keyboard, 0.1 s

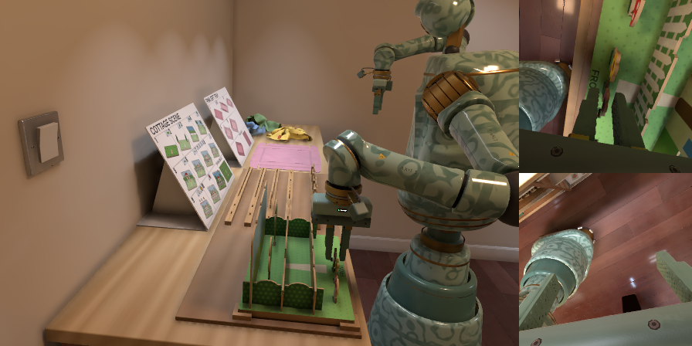R 486 229 1525, 1 100 0, 39 0 92, 110. L 169 395 672, 0 100 0, -99 0 11, 17. Base. Camera 461, 1 32 95, 100 -3 0

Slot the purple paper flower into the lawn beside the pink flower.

L> r7
